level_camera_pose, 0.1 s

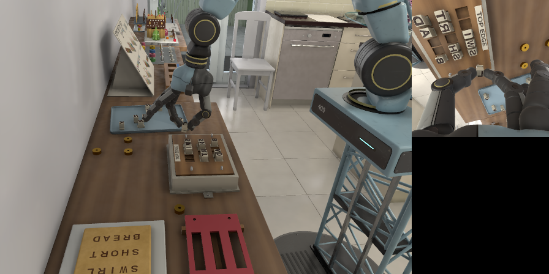R -32 437 876, -12 99 2, -98 -12 13, 12, tips 0 -19 176, 30 110 168, 0 16 178, -30 110 169. Base. Camera 545, 3 48 87, 100 -7 0
R492609469488599502402488513012t500500500i500500500m500500500r500500500 B500500500

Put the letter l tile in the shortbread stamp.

R493609464489599505407488535000t500503499i500497502m500494498r500499501
